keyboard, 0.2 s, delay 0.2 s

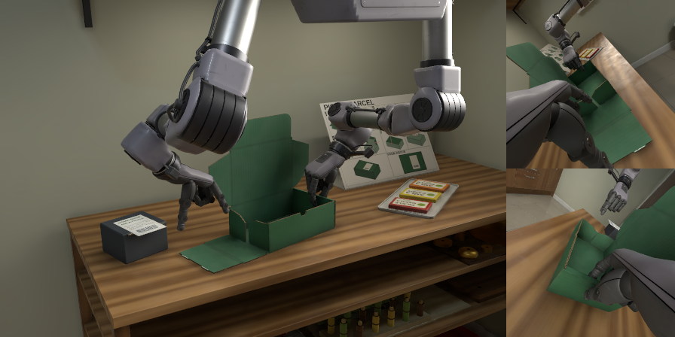R 171 469 1318, -8 100 -3, -89 -8 -45, 0, tips 14 49 124, 22 67 125, 5 45 63, -12 43 56, -28 40 51. L -124 413 1086, 8 99 6, -76 10 -65, 72, tips 15 12 123, 26 -105 124, 5 -43 74, -11 -40 66, -27 -38 60. Base. Camera 525, -1 27 96, 100 3 0

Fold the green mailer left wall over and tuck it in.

L> a1 f7 x15 thumb 0 -7 1 index -1 7 0
